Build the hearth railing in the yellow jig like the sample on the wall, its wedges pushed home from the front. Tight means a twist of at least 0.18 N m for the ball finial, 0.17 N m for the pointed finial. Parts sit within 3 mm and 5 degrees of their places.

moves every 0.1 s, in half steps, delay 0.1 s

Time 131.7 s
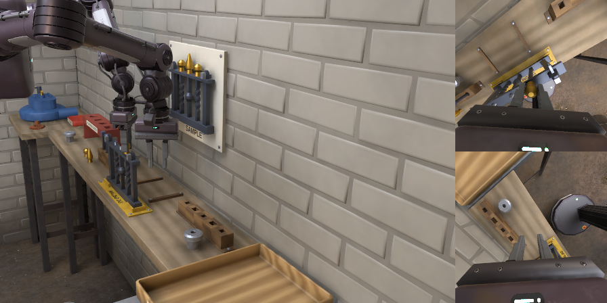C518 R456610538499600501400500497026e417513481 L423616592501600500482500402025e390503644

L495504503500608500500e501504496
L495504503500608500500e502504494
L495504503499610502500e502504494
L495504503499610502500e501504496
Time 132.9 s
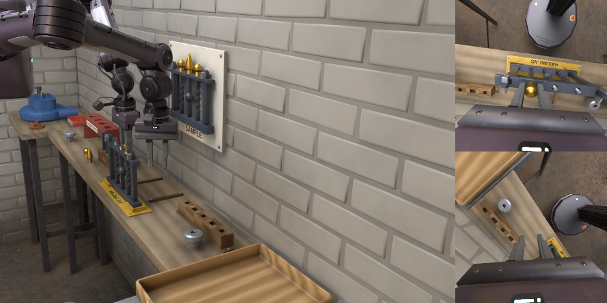C518 R456610538499600501400499497026e417513481 L423616592500600500448500585025e389500642

hold
hold
L497504503500500500511
hold
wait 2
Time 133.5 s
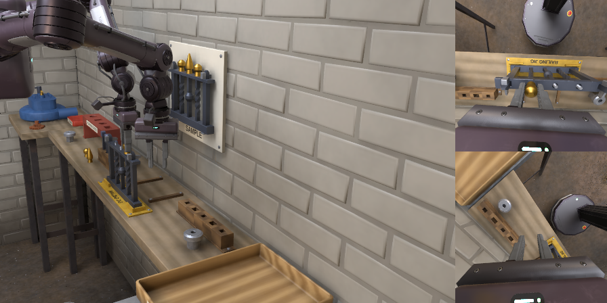C518 R456610538499600501400500497026e417513481 L423616592500600500451500587025e389499641

hold
hold
L496498501500476500500
L496498501500434500500
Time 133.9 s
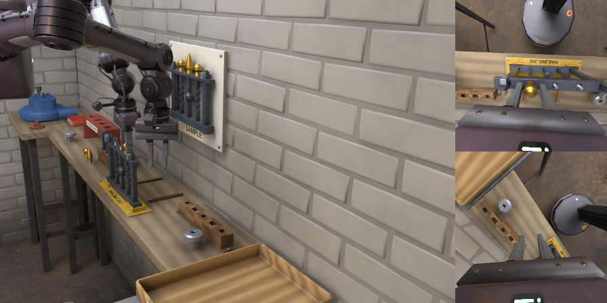C518 R456610538499600501400499497026e417513481 L423617592500600500451500587036e389500641

L497500501500406500500
L497500501500396500500
L497498501500394500500
L497498501500394500500
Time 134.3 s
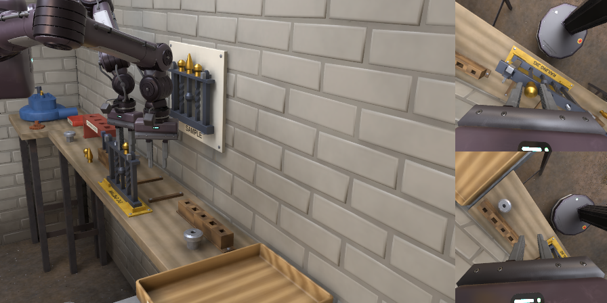C518 R456610538499600501400500497026e417513481 L423617592500600500409500541036e390506646

L496498501501396498500
L497498501503396499500
L498498499500396500500
L497500501500394500500
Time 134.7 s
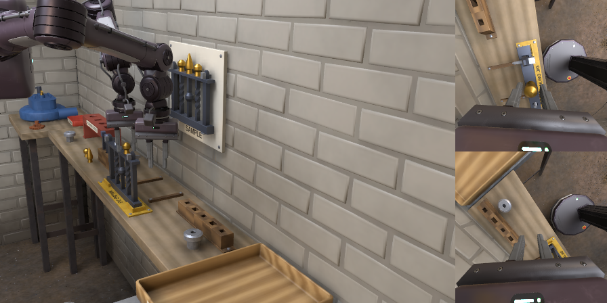C518 R456610538499600501400499497026e417513481 L423617592500600500407500463036e391513650

L497500503500394500500
L497500501500396500500e501510496
L497498501500396500500e501500496
L496496499501396498500e501500496
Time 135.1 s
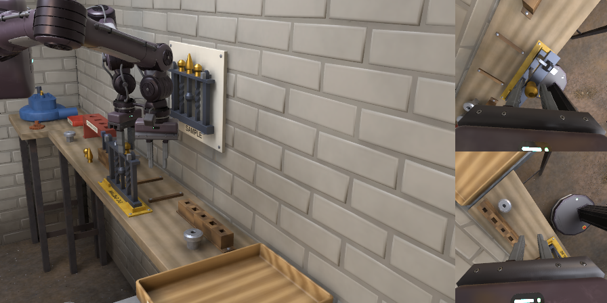C518 R456610538499600501400499497026e417514481 L423617592500600500463500407036e391519652

L496500501501396498500e501498490
L496500501500394500500e501498490
L497498501500394500500e501506496
L497498501500394500500e501506496
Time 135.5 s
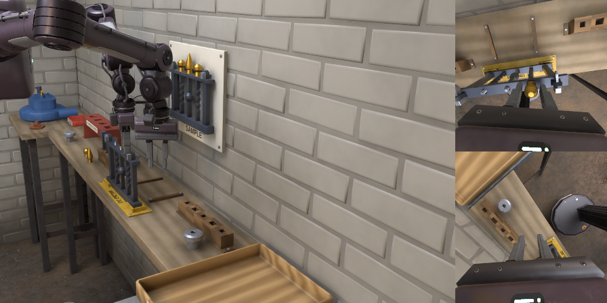C518 R456610538499600501400499497026e417514481 L423617591500600500541500409036e391518652

L497500501500396500500e501500496
L497498501500396500500e501500496
L496498501500394500500e501498496
L496498501500394500500e501496492
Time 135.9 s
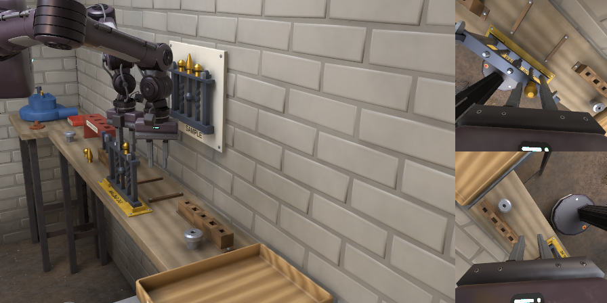C518 R456610538499600501400499497026e417513481 L423617592500600500594500467036e391519652

L497498501500396500500e501498492
L497498501500396500500e501506498
L497498501500394500500e501508496
L497500503500394500500e501502496
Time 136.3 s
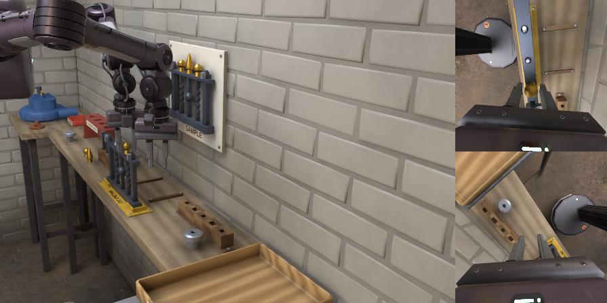C518 R456610538499600501400499497026e417513481 L423616591500600500589500545036e391518652

L497498501500396500500e501502498
L496498501500394500500
L496498501500418500500
L497498501500462500500
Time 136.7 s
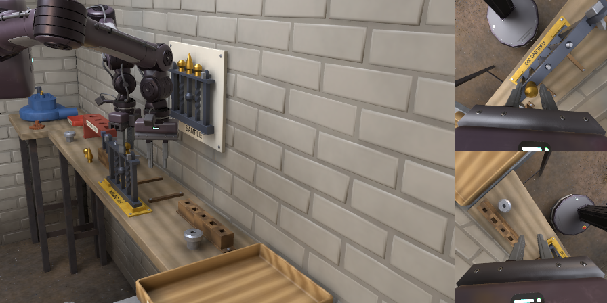C518 R456610538499600501400499497026e417513481 L423617591499600500529500596036e391520653

hold
hold
L497498501500500500481
hold
hold
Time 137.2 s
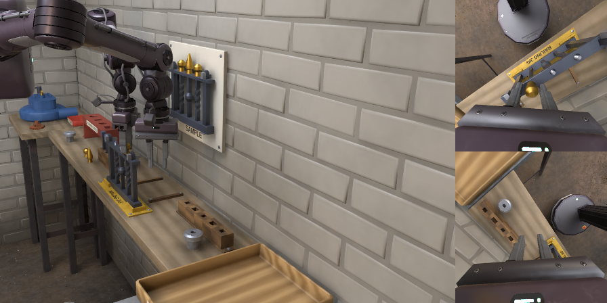C518 R456610538499600501400499497026e417513481 L423617591499600500512500599036e391522653

hold
hold
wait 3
L497500501501546498500
L497500501501590498500e502472488
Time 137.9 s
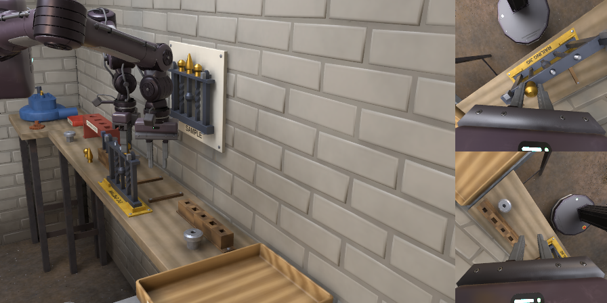C518 R456610538499600501400499497026e417513481 L423616591499600500512500599025e391522653

L496500501500604500500
L496500501500604500500
L496500501500604500500e499464478
L497500501500604500500
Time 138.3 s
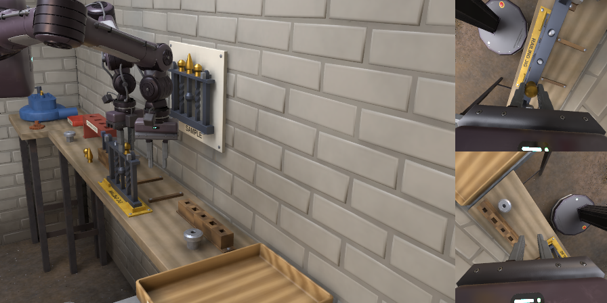C518 R456610538499600501400499497026e417513481 L423617591500600500576500565025e391516651

L497500501500604500500
L497500501500606500500
L497500501500606500500e496464475
L497500501500604500500
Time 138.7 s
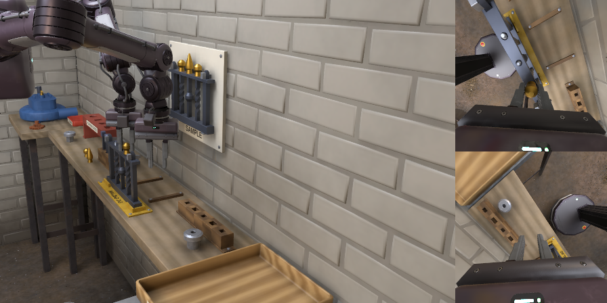C518 R456610538499600501400499497026e417513481 L423617591499600501600501490025e391508647

L497500501500604500500e499490491
L497500501498604499500e501506503
L497500501498604499500e501500498
L497500501498606499500e501502496
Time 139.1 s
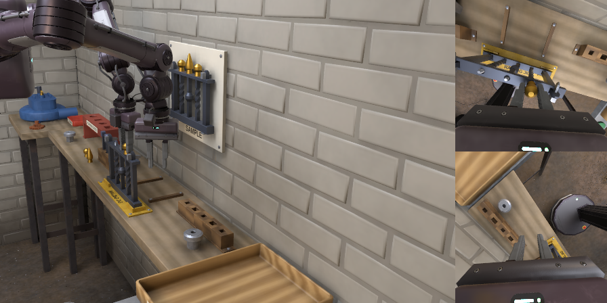C518 R456610538499600501400499497026e417513481 L423617591500600501562501422025e390504644

L496500501498606499500e502506501
L496500501498604499500e501508503
L498500499500604500500e501504496
L498500499500604500500e501502496
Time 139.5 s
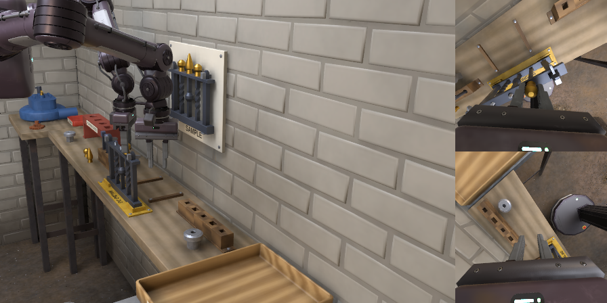C518 R456610538499600501400499497026e417513481 L423617592500600501487501401025e390504644

L497500501498604499500e502506501
L496500501497606501500e501502498
L496500501499606502500e501502498
L496500501499606502500e501502498
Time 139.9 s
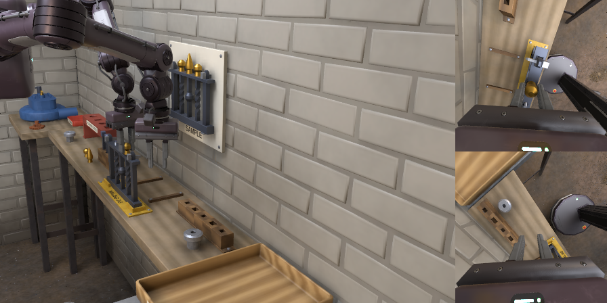C518 R456610538499600501400499497026e417513481 L423617592500600500420500441025e390504644

L496500501499604502500e501502498
L496500501499604502500e501502498
L496500501499606502500e502508501
L497500501499604502500
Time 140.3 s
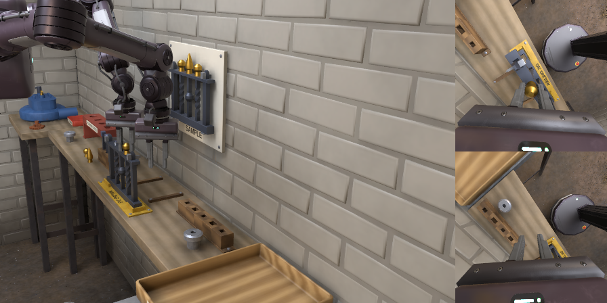C518 R456610538499600501400499497026e417513481 L423617591500600500401500517025e390503644

L497500501499604502500
L497500501500598500511
L497500501500560500500
L497500501500520500500
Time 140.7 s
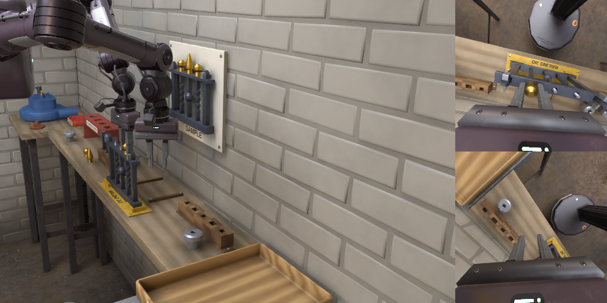C518 R456610538499600501400499497026e417513481 L423617591500600500442500582025e389500641

hold
hold
hold
L497498501501492498500
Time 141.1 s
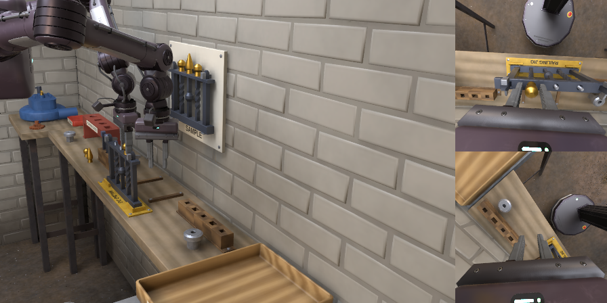C518 R456610538499600501400499497026e417513481 L423617591499600500450500587036e389499640

L496498501501456498500
L496498501500418500500
L497498501500402500500
L499498502500398500500
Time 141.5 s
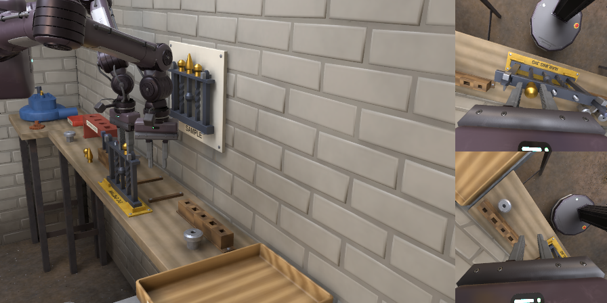C518 R456610538499600501400500497026e417513481 L423617591500600500424500566036e390502642

L497498501500398500500
L496500501500398500500
L497500501501398498500
L497498501501398498500
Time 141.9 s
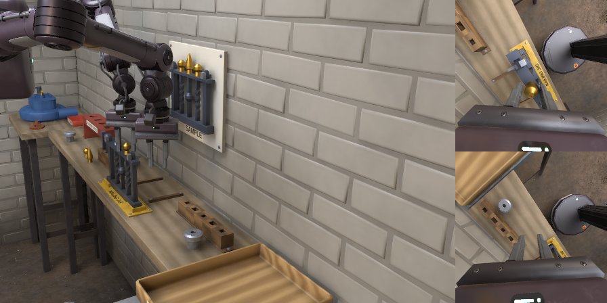C518 R456610538499600501400499497026e417513481 L423617591499600500400499493036e391509648

L497498501500398500500
L495500503500398500500
L497500503500398500500
L497498501501398498500e501514496
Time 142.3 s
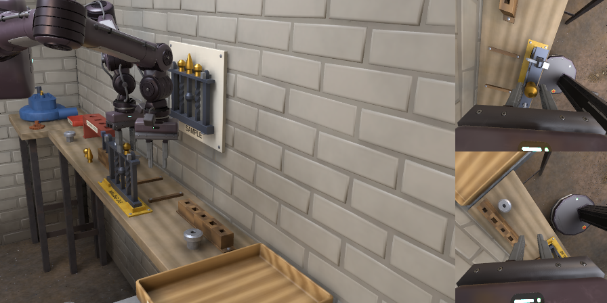C518 R456610538499600501400499497026e417513481 L423617591500600500434500425036e391517651

L497498501503398499500
L496498501500400500500e501502496
L496500501500398500500e501494496
L497500501500398500500e502496494
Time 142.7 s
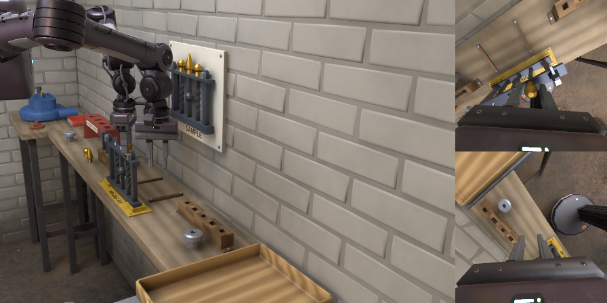C518 R456610538499600501400499497026e417514481 L423617591500600500507500400036e391519652

L497500501500398500500e501506496
L497498501501398498500e501502498
L496498501500398500500e501496492
L496496501500398500500e501500498
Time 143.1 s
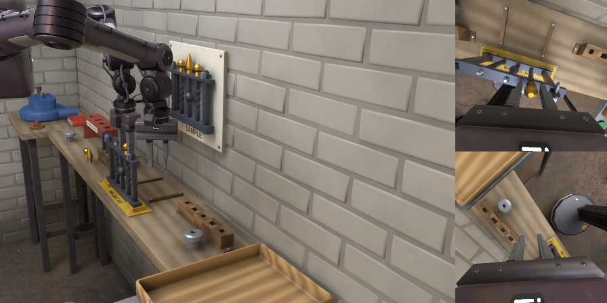C518 R456610538499600501400499497026e417513481 L423617592500600500575500434036e391519652

L496498501500398500500e501502496
L497500501500398500500e501506496
L497500501500398500500e501500492
L497500501500398500500e501502498
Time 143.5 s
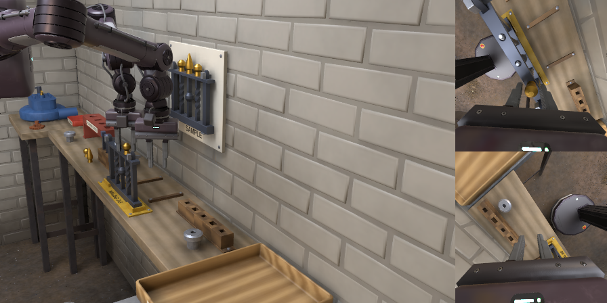C518 R456610538500600501400500497026e417513481 L423617591500600500600500507036e391519652

L497498501501398498500e501498498
L497498501500398500500e501500498
L496498501500398500500e501506498
L497498501500398500500e501514498
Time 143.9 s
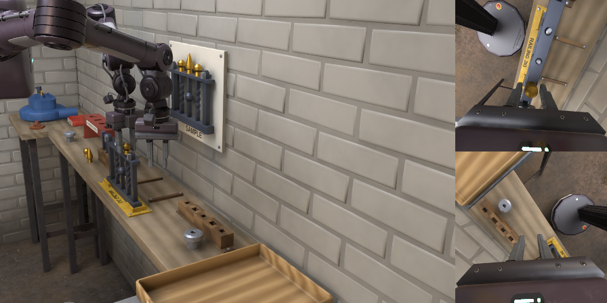C518 R456610538499600501400499497026e417513481 L423617591500600500566500575036e391519652

L497500501500398500500
L497498503500404500500
L497498503500440500500
hold
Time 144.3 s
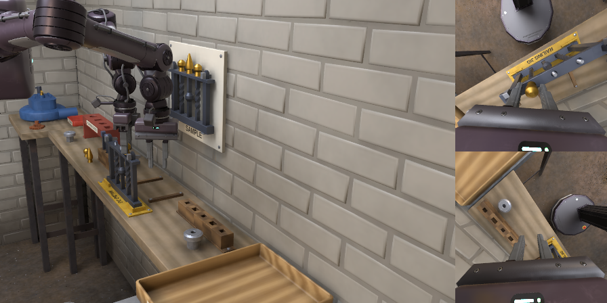C518 R456610538499600501400499497026e417514481 L423617591500600500495500600036e391524653

hold
L496498499500500500481
hold
hold
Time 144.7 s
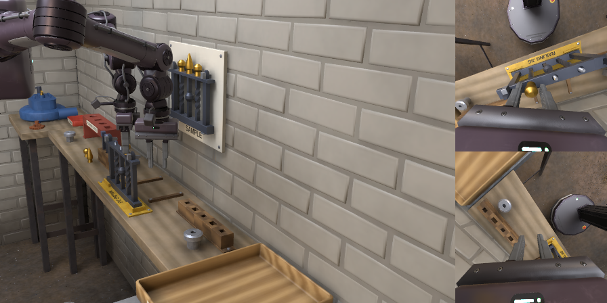C518 R456610538499600501400499497026e417514481 L423617591499600500486500599036e391524653

hold
hold
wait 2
L497500501501500498490
hold
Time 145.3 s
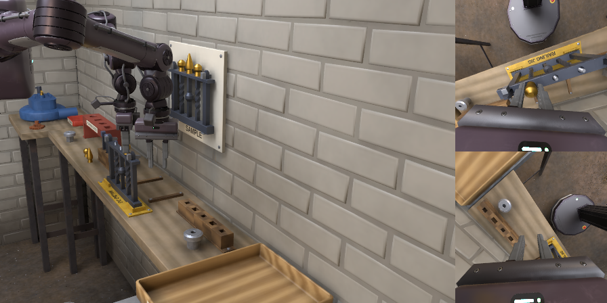C518 R456610538499600501400499497026e417514481 L423617591499600500486500599025e391524653

hold
L497500503500544500500e502482494
L497500503500588500500
L497500501500600500500
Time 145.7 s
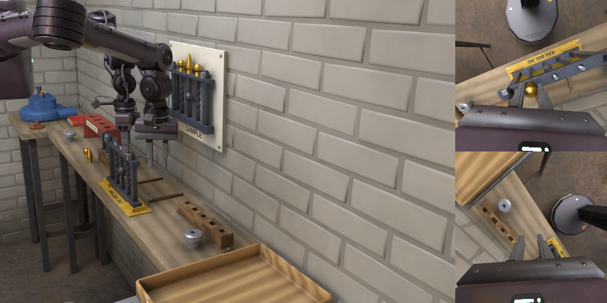C518 R456610538499600501400499497026e417513481 L423617591500600500500500600025e391523653

L497500501500600500500e501468484
L497500501500602500500
L496500501500602500500
L496500501500600500500
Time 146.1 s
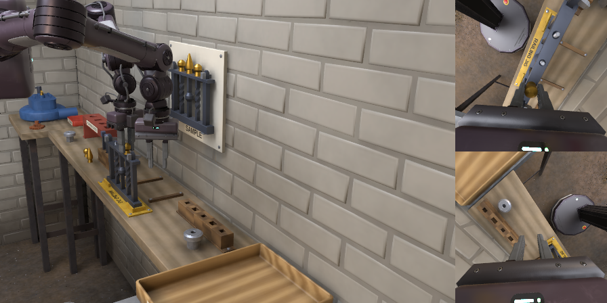C518 R456610538499600501400499497026e417513481 L423617591499600500570501571025e391516651

L497500501500602500500e499468478
L497500501500602500500
L497500501500600500500
L496500501501600498500e496468475
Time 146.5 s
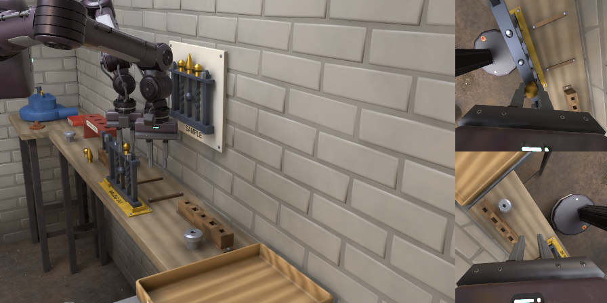C518 R456610538499600501400500497026e417513481 L423617591499600500600501501025e391509647

L496500501500602500500e497482484
L497500501500602500500e501502498
L497500501498602499500
L497500501498602499500e501500498
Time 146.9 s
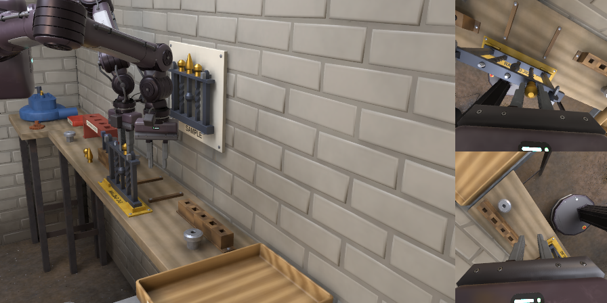C518 R456610538499600501400499497026e417513481 L423617591500600501572501431025e390505644

L497500501500600500500e502508501
L497500501500600500500e501504498
L497500501498602499500e501502498
L497500501498602499500e501500498
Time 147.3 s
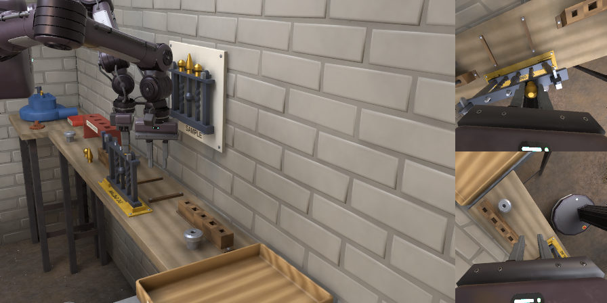C518 R456610538499600501400499497026e417513481 L423617592500600501503501400025e390504644

L496500501498602499500e501502496
L496500501500602500500e502508501
L497500501499600502500e503512503
L497500501499600502500e501502498
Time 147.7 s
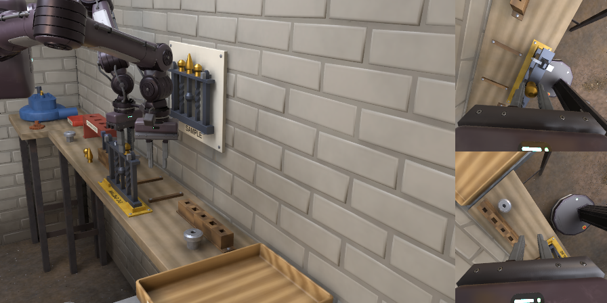C518 R456610538499600501400499497026e417513481 L423617591501600501432501427025e390504644

L496500501499602502500e501502496
L496500501500602500500e503508499
L496500501499602502500e501502496
L496500501499602502500e501502498
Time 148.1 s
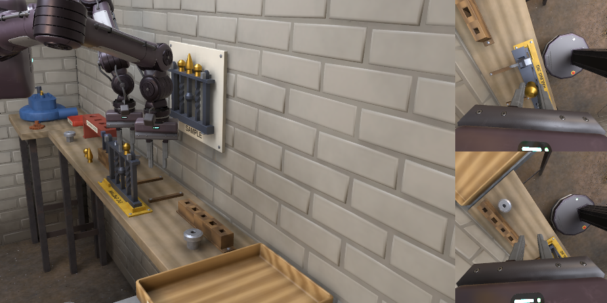C518 R456610538499600501400500497026e417513481 L423617591501600500400501495025e390505644

L496500501499602502500
L496500501499600502500
L497500501500594500511
L497500501500558500500
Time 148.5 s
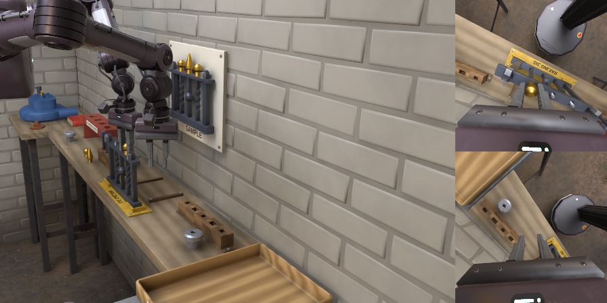C518 R456610538499600501400499497026e417513481 L423617591500600500426500567025e390502642

L497500501502520501500
hold
hold
hold
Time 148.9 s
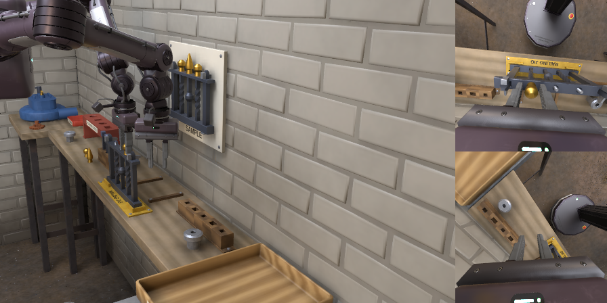C518 R456610538499600501400499497026e417513481 L423617591500600500446499584036e389499640

L497498501498492499500
L497498501498454499500
L497498501500414500500
L497498501500398500500
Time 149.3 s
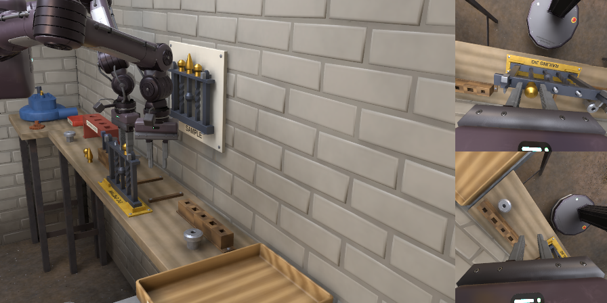C518 R456610538499600501400499497026e417513481 L423617591500600500434500575036e389501642

L497498501500396500500
L497500501500394500500
L497500501503394499500
L496498501503394499500
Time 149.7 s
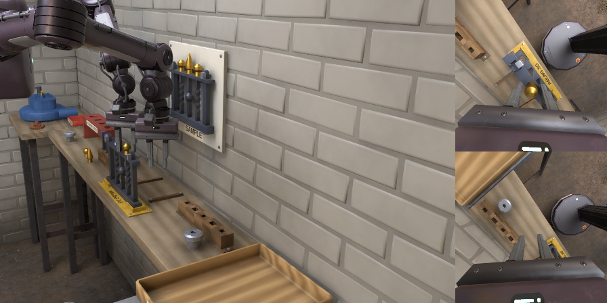C518 R456610538499600501400499497026e417513481 L423617591500600499400500505036e391508647

L496498501500394500500
L497500501498394499500
L497500501501396498500
L497498501501394498500e501522503
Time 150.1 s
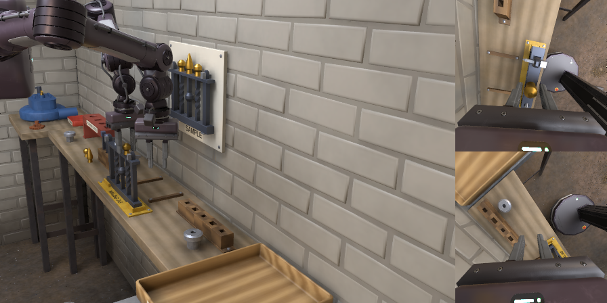C518 R456610538499600501400499497026e417513481 L423617591500600500428500431036e391516651

L497498501500394500500e501506498
L496498501500394500500e501500496
L496498501500396500500e501502498
L496500501500396500500e501502498
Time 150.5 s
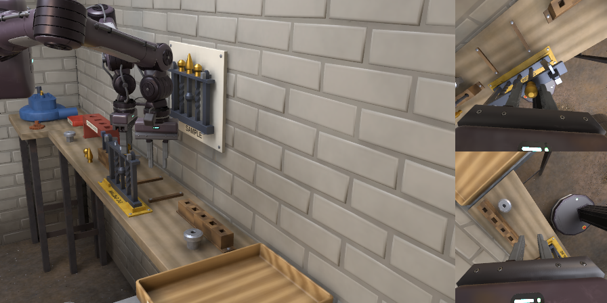C518 R456610538499600501400499497026e417513481 L423617592500600500501500400036e391519652

L497500501500394500500e501506496
L497498501500394500500e501500490
L497498501500402500500
L497498501500438500500
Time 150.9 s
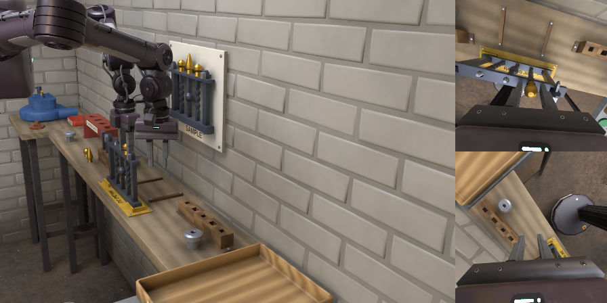C518 R456610538499600501400500497026e417514481 L423617591500600500573500432036e391519652

hold
hold
L497498501500500500481
hold
hold
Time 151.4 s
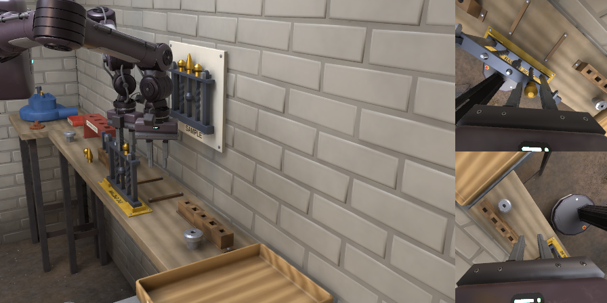C518 R456610538499600501400499497026e417514481 L423617591500600500589500454036e391521652

hold
hold
hold
hold
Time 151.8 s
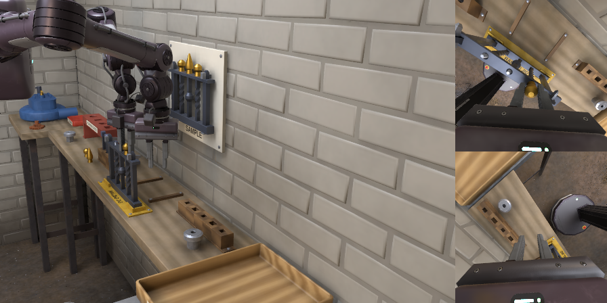C518 R456610538499600501400499497026e417514481 L423617591500600500589500454025e391521652

hold
L496500501501544498500e501480490
L496500501501586498500
L497500501500600500500
L497500501500600500500
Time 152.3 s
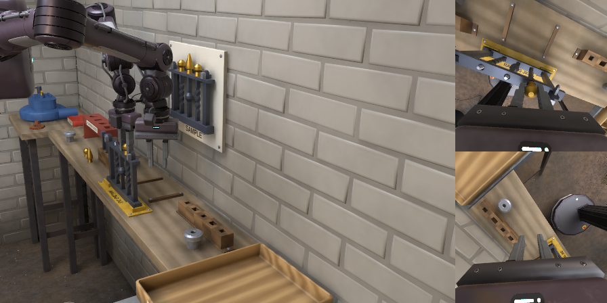C518 R456610538499600501400500497026e417513481 L423617591500600500570500428025e391517651

L497500501500600500500
L497498501500600500500
L497498501500600500500e497466478
L497498501500600500500
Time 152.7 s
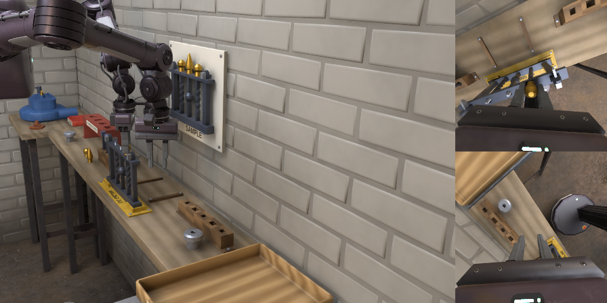C518 R456610538499600501400499497026e417513481 L423617591500600500500500400025e391511648

L497498501500602500500
L497498501500600500500e498484487
L497498501500594500500e500496494
L497498501498590499500e501502498
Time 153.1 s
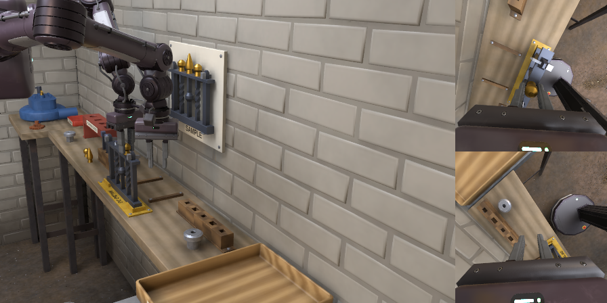C518 R456610538499600501400499497026e417513481 L423617592500600500430500428025e390505644

L498498499498582499500e501506503
L496498499500574500500e501502496
L496498501500572500500
L497498503500574500500e501502496
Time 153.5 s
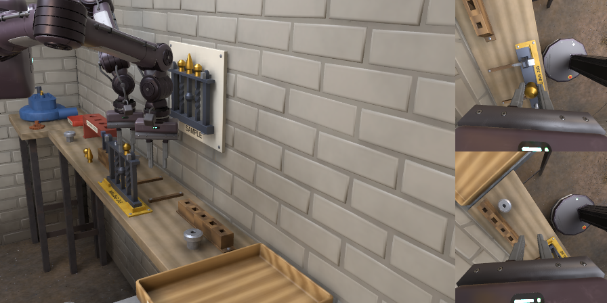C518 R456610538499600501400499497026e417513481 L423617591500600500402500483025e390505644

L497498503500574500500
L497498501500574500500e501504496
L497498501500574500500
L497498501500572500500
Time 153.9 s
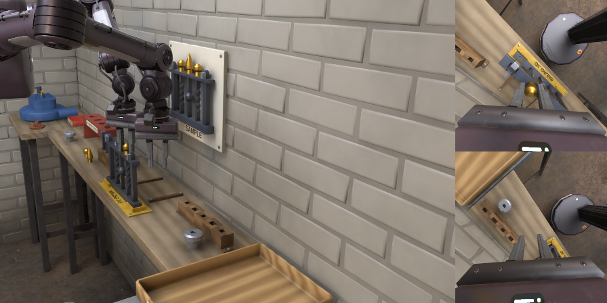C518 R456610538499600501400499497026e417513481 L423617591500600500407500538025e390504644

L497498501500572500500
L497498501500568500500
L496498501498544499500
L497498501
